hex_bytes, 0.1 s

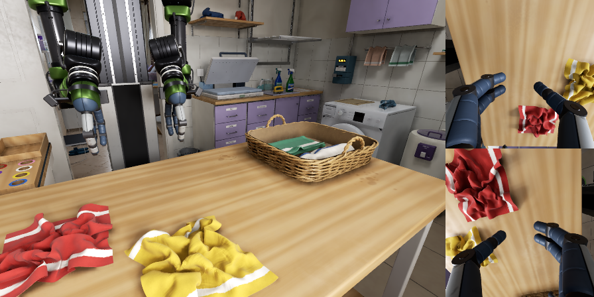R -318 201 544, 0 100 -1, -33 1 94, 46, tips 0 -31 145, 12 31 146, -12 31 146. L -132 202 647, 0 100 0, 45 0 -89, 46, tips 0 32 146, 12 -31 147, -12 -31 147. Base. Camera 1263, 0 36 93, 100 0 0

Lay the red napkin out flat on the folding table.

8A97C481B8017F383EA3680080080080080080080080080072E8248208027FD81DA1E800800800800800800800800800800800800
